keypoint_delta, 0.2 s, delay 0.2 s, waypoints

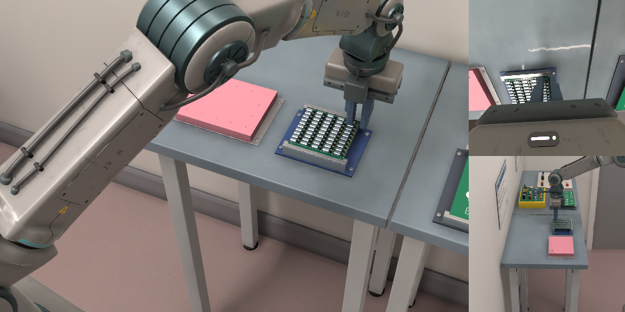R 159 808 770, 0 100 0, 90 0 -43, 13. Camera 1651, -4 76 65, 100 5 0

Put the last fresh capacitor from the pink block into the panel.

R497490501500499500500499500
